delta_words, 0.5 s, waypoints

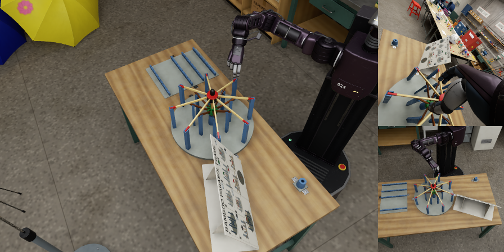R 164 964 994, 0 100 0, -28 0 -96, 52, tips 12 7 104, 20 71 105, 6 72 105, -8 34 55, -18 33 50. Base. Camera 1310, -5 81 59, 100 6 0

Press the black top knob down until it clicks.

done
